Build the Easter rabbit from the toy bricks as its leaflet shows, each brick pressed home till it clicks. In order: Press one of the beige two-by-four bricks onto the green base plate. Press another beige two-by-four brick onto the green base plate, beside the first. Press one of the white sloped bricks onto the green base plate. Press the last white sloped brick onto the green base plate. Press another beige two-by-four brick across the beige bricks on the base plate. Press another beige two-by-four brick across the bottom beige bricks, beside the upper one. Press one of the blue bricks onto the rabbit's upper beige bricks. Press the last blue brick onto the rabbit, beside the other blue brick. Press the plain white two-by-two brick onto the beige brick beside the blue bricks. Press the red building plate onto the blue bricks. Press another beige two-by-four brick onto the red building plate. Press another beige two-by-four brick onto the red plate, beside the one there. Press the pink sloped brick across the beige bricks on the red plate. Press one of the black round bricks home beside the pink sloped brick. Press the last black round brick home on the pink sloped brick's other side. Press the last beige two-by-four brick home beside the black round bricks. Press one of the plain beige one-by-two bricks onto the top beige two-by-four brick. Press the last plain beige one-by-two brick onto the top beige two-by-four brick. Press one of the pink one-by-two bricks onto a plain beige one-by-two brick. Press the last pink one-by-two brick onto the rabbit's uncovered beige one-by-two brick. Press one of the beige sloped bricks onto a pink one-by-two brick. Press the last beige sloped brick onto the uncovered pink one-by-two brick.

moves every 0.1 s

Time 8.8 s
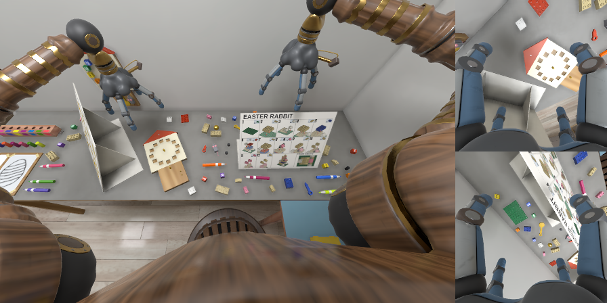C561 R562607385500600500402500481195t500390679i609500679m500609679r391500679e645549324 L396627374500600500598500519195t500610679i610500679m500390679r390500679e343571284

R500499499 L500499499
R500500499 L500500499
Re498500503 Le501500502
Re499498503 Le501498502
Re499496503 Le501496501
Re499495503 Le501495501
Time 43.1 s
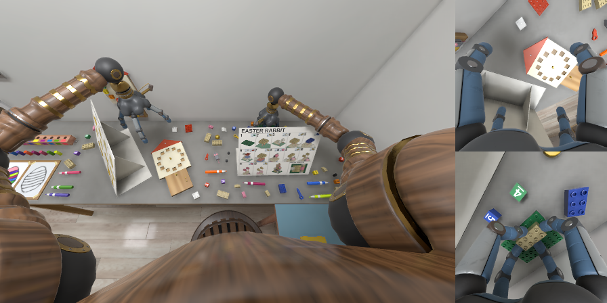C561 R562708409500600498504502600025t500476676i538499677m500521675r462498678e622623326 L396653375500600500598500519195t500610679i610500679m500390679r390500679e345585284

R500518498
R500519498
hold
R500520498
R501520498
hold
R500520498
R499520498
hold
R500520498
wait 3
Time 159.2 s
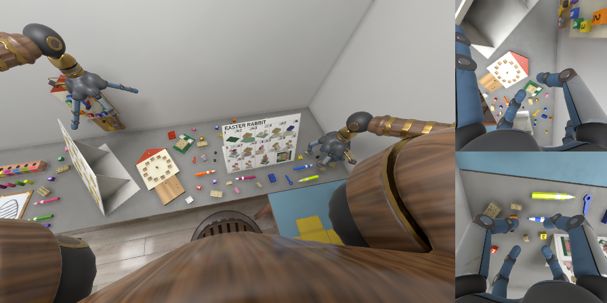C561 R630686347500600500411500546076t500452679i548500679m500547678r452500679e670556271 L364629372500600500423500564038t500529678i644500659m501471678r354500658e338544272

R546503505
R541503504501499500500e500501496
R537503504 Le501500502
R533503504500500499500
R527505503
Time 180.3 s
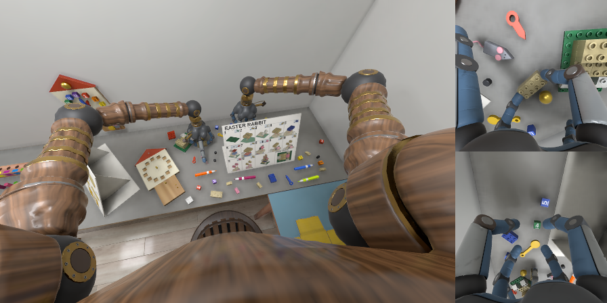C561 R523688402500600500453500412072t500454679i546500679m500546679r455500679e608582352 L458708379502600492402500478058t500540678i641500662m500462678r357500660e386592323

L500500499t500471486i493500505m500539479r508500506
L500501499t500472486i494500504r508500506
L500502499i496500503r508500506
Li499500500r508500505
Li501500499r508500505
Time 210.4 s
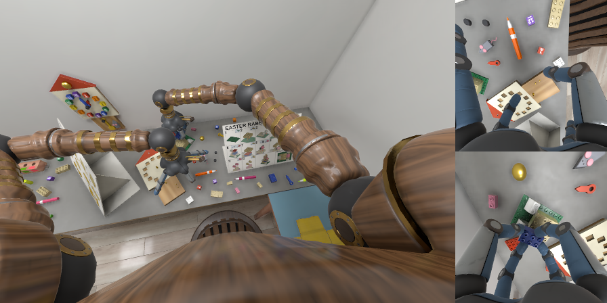C561 R425693384499600501431500428043t500469678i523500675m500532679r476501676e521592355 L448675316500600500572500430077t500548679i646500658m500452678r354500657e350585290

R502501499
hold
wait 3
Ri473499483r528501483
R502499499
hold
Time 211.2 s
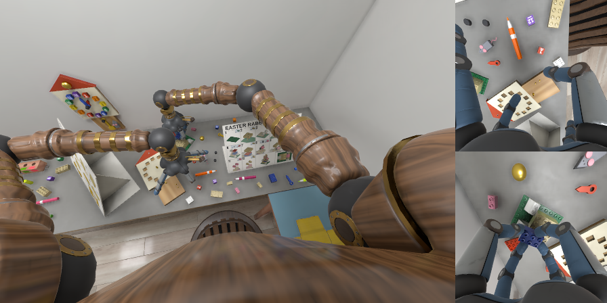C561 R425694384499600501431500428043t500469678i523500675m500532679r476501676e522593355 L448675316500600500572500430077t500548679i646500658m500452678r354500657e349585290

hold
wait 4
R501502500500501499500i473499484m505456470r528501484
R502505500499502498500
R502505499
R501503500
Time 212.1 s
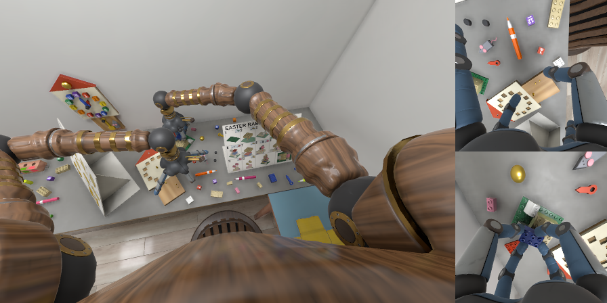C561 R425695385501600500429501429043t500469678i523500676m501532679r476501677e520594354 L448675316500600500572500430077t500548679i646500658m500452678r354500657e349585290

R501502499
R501501499
R501501499t500531481i473500483m504455469r527500484
R501502499
R501504499
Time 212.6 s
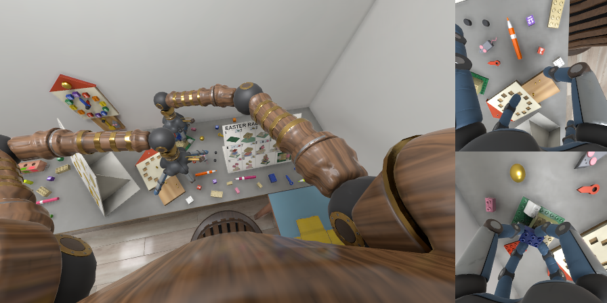C561 R425697385501600500429501429043t500469678i523500676m501532679r477501677e520595353 L448675316500600500572500430077t500548679i646500658m500452678r354500657e349585290

R501506499e494503496
R501508499e494502496
R501510499
R501511499t500529484i469500479m499459474r532499477
R502512499
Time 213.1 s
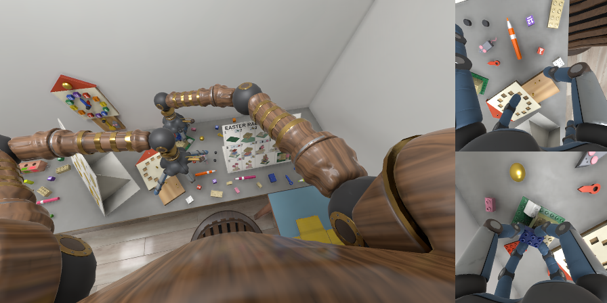C561 R424698386500600500429501429043t500469678i523499675m501531678r477501676e518595354 L447675316500600500572500430077t500548679i646500658m500452678r354500657e349586290

hold
hold
hold
hold
hold
R502512499
R502513499
hold
hold
R502514499
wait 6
R502515499
hold
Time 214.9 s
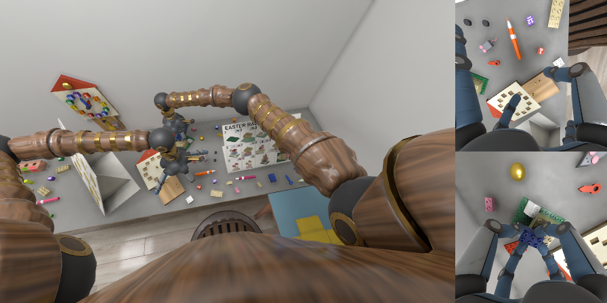C561 R424698386500600500430501429043t500469678i523500675m500531677r477500675e518595354 L447675317500600500572500430077t500548679i646500658m500452678r354500657e349586291

R502516499
hold
hold
R502517498
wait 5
R503508499t500525487i475501485m500465481r526500484
R503501499t500518492i483501491m500475489r519500490
R502500499t500506498i494500498m501490497r507500497
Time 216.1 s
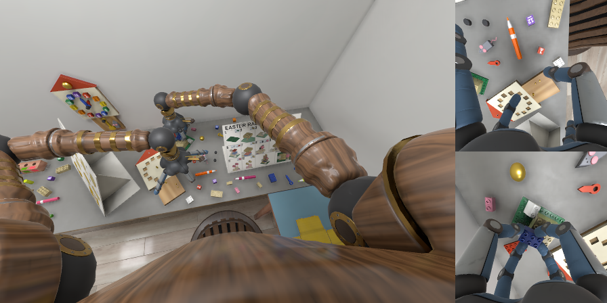C561 R425697386501600500430501429043t500468678i523500675m499531678r476500676e518595354 L447675317500600500572500430077t500548679i646500658m500452678r354500657e349585290

R502500498t500499500i500499500m501499500r501500500
Ri501499499m501500499r500500499 L502499498
Rt500499499i501500499m501501499r500500499
Rt500499499i502500499m501501499r499500499
Rt500495500i508500501m500505500r493500500
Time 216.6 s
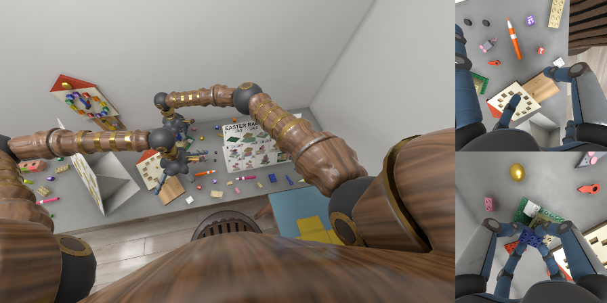C561 R425697385501600500429501429049t500465678i526499675m500534678r474500676e519594353 L448675316500600500572500430077t500548679i646500658m500452678r354500657e349585290

Rt500493500i513500502m500508500r487500501
Rt500495500i511501503m500506501r488500502
Rt500499500i507501502m500503501r492500502
R501498499i504501502
R501494500i502500501
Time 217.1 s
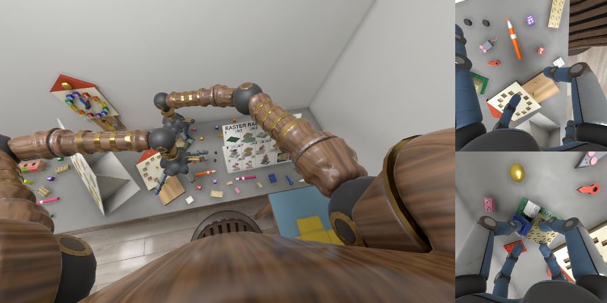C561 R425697385501600500429501429061t500460678i539500678m500541679r461500678e519595353 L448675316500600500572500430077t500548679i646500658m500452678r354500657e349585290

R501490500
R501487499i501500500
R501487498t500502500i498500500m500497500r501500501
R499491497t500508500i492500500m500492500r507500501
R498496496t500511500i488500500m500488500r511500500
